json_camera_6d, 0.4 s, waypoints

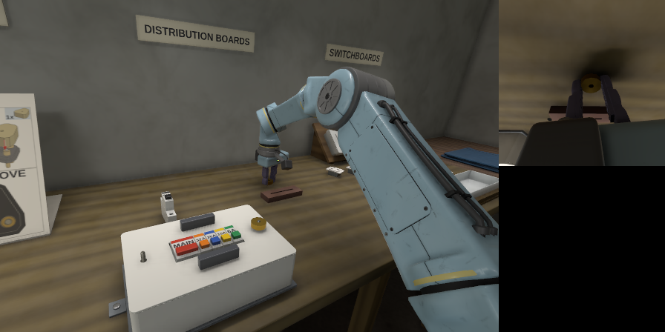R 54 46 787, -6 93 35, 73 -20 65, 25. Camera 333, 6 -93 -35
{"arm": {"position": [0.054, 0.046, 0.787], "rotation": [-0.676, -0.297, 0.674, 0.734, -0.202, 0.648], "gripper": 0.025}}

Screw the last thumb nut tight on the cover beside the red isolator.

{"arm": {"position": [0.050, -0.017, 0.737], "rotation": [-0.800, -0.252, 0.545, 0.598, -0.252, 0.761], "gripper": 0.000}}
